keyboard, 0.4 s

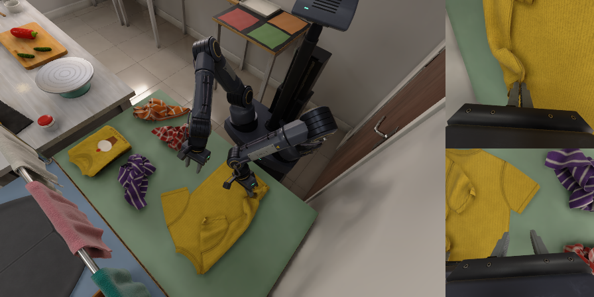R -68 823 396, -14 97 -22, -86 0 51, 44. L 188 909 318, 38 87 -33, -52 49 70, 4. Base. Camera 1747, 6 86 51, 100 -7 0

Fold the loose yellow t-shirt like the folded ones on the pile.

L> a1 f1 w1 x1
